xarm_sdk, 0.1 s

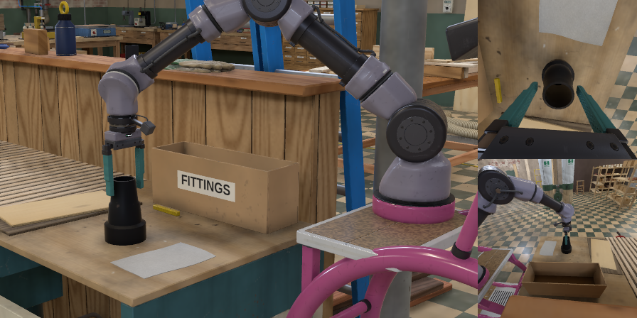R 773 285 130, 0 0 -100, -4 100 0, 80. Camera -566 1302 574, 67 -71 -22, -72 -69 0
arm.set_servo_cartesian([773.0, 285.4, 130.2, -179.9, -0.1, -177.9])
arm.set_gripper_position(850)

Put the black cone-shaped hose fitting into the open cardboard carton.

arm.set_servo_cartesian([773.0, 285.5, 129.8, -179.8, -0.1, -177.9])
arm.set_gripper_position(776)
